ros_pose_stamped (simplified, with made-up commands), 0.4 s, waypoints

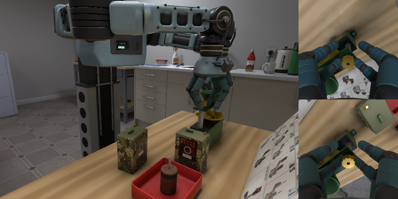R 516 -80 162, 0 0 -100, -64 -77 0, 33, tips 19 -25 131, 19 25 131, -19 18 130, -19 -18 130. L 487 84 162, 0 0 -100, 61 79 0, 34, tips 19 25 131, 19 -24 131, -19 -18 130, -19 18 130. Base. Camera 693 -576 298, -60 76 -25, 78 62 2
right_pose: {position: {x: 0.5163, y: -0.0799, z: 0.1620}, orientation: {x: -0.940, y: 0.342, z: 0.002, w: 0.001}}
right_gripper: {position: 0.0333}
right_thumb: {thumb_x: 0.0188, thumb_y: -0.0247, thumb_z: 0.1310}
right_index: {index_x: 0.0186, index_y: 0.0248, index_z: 0.1311}
right_middle: {middle_x: -0.0186, middle_y: 0.0184, middle_z: 0.1302}
right_ring: {ring_x: -0.0186, ring_y: -0.0184, ring_z: 0.1301}
left_pose: {position: {x: 0.4873, y: 0.0841, z: 0.1622}, orientation: {x: 0.325, y: 0.946, z: 0.000, w: 0.001}}
left_gripper: {position: 0.0335}
left_thumb: {thumb_x: 0.0189, thumb_y: 0.0253, thumb_z: 0.1311}
left_index: {index_x: 0.0186, index_y: -0.0245, index_z: 0.1310}
left_middle: {middle_x: -0.0186, middle_y: -0.0185, middle_z: 0.1305}
left_ring: {ring_x: -0.0186, ring_y: 0.0182, ring_z: 0.1304}
base: {forward: 0.0000, left: 0.0000, turn_left: 0.000}

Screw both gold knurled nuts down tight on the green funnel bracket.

right_pose: {position: {x: 0.5082, y: -0.0854, z: 0.1624}, orientation: {x: -0.818, y: 0.575, z: 0.002, w: 0.001}}
right_thumb: {thumb_x: 0.0188, thumb_y: -0.0246, thumb_z: 0.1310}
right_middle: {middle_x: -0.0186, middle_y: 0.0101, middle_z: 0.1274}
right_ring: {ring_x: -0.0186, ring_y: -0.0104, ring_z: 0.1275}
left_pose: {position: {x: 0.4967, y: 0.0900, z: 0.1616}, orientation: {x: 0.567, y: 0.824, z: -0.001, w: 0.001}}
left_gripper: {position: 0.0338}
left_thumb: {thumb_x: 0.0188, thumb_y: 0.0255, thumb_z: 0.1314}
left_index: {index_x: 0.0186, index_y: -0.0248, index_z: 0.1311}
left_middle: {middle_x: -0.0186, middle_y: -0.0102, middle_z: 0.1277}
left_ring: {ring_x: -0.0186, ring_y: 0.0099, ring_z: 0.1276}
base: {forward: -0.0001, left: -0.0001, turn_left: 0.000}
